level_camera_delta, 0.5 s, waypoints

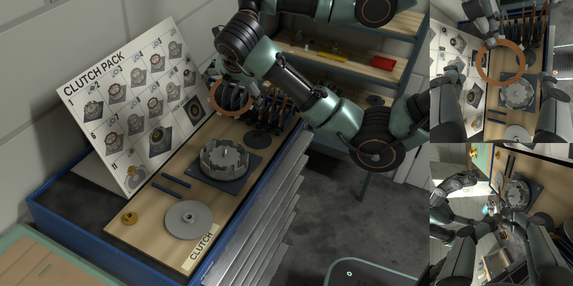R 55 564 881, -18 53 -83, 0 84 53, 0, tips 0 -7 145, 12 7 146, -12 7 146. L 46 553 807, 0 84 54, 84 29 -46, 126, tips 0 73 145, 12 -72 147, -12 -72 147. Base. Camera 757, 0 67 74, 100 -1 0

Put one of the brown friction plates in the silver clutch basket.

R500500500t500519489i500485492m500484492 L499532524494498502500t500500500i500500500m500500500 B500500500
